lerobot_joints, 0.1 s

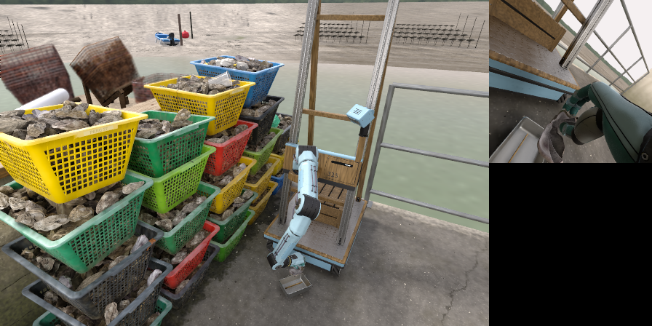R joints -24 94 -22 90 61 77 164, 569 54 212, -35 20 -92, -79 46 40, 20, tips 15 29 124, 24 63 125, 6 64 125, -10 43 56, -22 42 51. Torso joints 317. Camera 1811 418 1556, -76 -45 -47, -51 86 -1
{"j1.pos": -23.6, "j2.pos": 94.2, "j3.pos": -21.7, "j4.pos": 90.2, "j5.pos": 60.8, "j6.pos": 76.7, "j7.pos": 163.6, "grip.pos": 21, "thumb_x.pos": 15.3, "thumb_y.pos": 28.8, "thumb_z.pos": 123.9, "index_x.pos": 24.2, "index_y.pos": 63.3, "index_z.pos": 125.2, "middle_x.pos": 6.1, "middle_y.pos": 64.1, "middle_z.pos": 125.2, "ring_x.pos": -10.0, "ring_y.pos": 43.0, "ring_z.pos": 56.1, "little_x.pos": -22.1, "little_y.pos": 42.3, "little_z.pos": 50.9, "t1.pos": 316.5}

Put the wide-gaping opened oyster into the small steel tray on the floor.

{"j1.pos": -23.2, "j2.pos": 96.2, "j3.pos": -21.3, "j4.pos": 87.7, "j5.pos": 61.0, "j6.pos": 76.6, "j7.pos": 164.2, "grip.pos": 5, "thumb_x.pos": 16.7, "thumb_y.pos": 47.8, "thumb_z.pos": 118.0, "index_x.pos": 22.4, "index_y.pos": 52.2, "index_z.pos": 121.5, "middle_x.pos": 5.7, "middle_y.pos": 55.4, "middle_z.pos": 121.6, "ring_x.pos": -10.1, "ring_y.pos": 43.2, "ring_z.pos": 56.0, "little_x.pos": -21.7, "little_y.pos": 42.3, "little_z.pos": 50.8, "t1.pos": 316.5}
